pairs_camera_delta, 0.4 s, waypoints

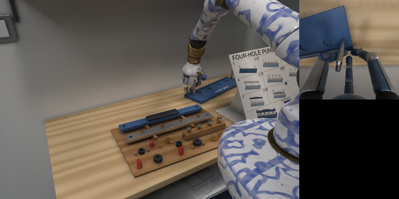R 192 -55 1080, -6 80 60, -100 -9 2, 11, tips 0 -14 146, 12 7 147, -12 7 147. Base. Camera 488, -4 -90 -44

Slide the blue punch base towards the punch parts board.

position x=+13 y=-8 z=+12 rotation rx=-1.9 ry=+26.6 rz=+20.1 grip=+1 thumb thumb_x=+0 thumb_y=+0 thumb_z=+0 index index_x=+1 index_y=+0 index_z=+0 middle middle_x=+0 middle_y=+0 middle_z=+0 | base forward=+0 left=+0 turn_left=+0.0
